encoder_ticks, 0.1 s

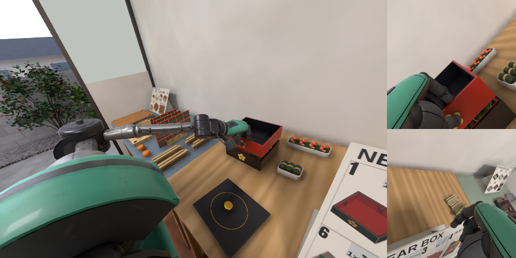R joints 154 28 -107 106 102 -105 110, 450 -96 315, -1 -2 -100, 72 -70 1, 41, tips 15 8 124, 15 85 126, 6 44 74, -10 40 66, -21 39 60. L joints 87 101 -83 132 43 -33 47, 507 344 111, 41 1 -91, -90 16 -40, 2, tips 14 -37 124, 21 -55 126, 5 -53 125, -12 -49 121, -27 -52 108. Torso joints 187. Base. Head 56 23. Camera 141 77 439, 42 77 -48, 82 -55 -16
3802,2367,836,3250,3212,855,3298,41,15,8,124,15,85,126,6,44,74,-10,40,66,-21,39,60,3035,3200,1106,3546,2538,1678,2588,2,14,-37,124,21,-55,126,5,-53,125,-12,-49,121,-27,-52,108,187,0,0,2048,2689,2308

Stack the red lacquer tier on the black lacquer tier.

3803,2368,836,3251,3212,855,3299,40,15,9,124,15,85,126,6,44,74,-10,40,66,-21,39,59,3031,3199,1093,3546,2503,1688,2612,0,17,-69,109,20,-37,118,4,-49,124,-11,-40,117,-27,-51,108,188,0,0,2048,2689,2308
